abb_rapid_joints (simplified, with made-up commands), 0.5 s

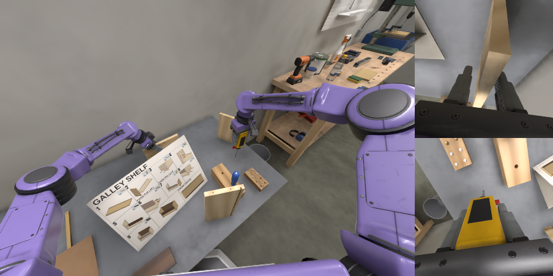R joints 123 22 36 81 -29 -73 33, 581 -193 240, 0 0 -100, -35 94 0, 46. L joints 77 34 81 51 -48 -61 -37, 680 235 105, 24 -41 -88, 86 51 -1, 39. Torso joints 826. Base. Camera 131 -6 761, 67 -5 -74, -8 -100 0
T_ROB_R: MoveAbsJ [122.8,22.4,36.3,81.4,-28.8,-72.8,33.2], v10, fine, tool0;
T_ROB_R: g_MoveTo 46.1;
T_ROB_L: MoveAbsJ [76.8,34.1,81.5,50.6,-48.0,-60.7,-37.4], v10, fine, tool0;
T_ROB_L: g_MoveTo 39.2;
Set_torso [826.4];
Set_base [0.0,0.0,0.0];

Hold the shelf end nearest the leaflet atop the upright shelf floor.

T_ROB_R: MoveAbsJ [123.0,22.5,36.3,81.5,-28.7,-73.0,33.3], v10, fine, tool0;
T_ROB_R: g_MoveTo 36.2;
T_ROB_L: MoveAbsJ [75.5,32.0,81.6,47.7,-47.9,-59.7,-38.8], v30, fine, tool0;
Set_base [0.2,0.0,0.0];
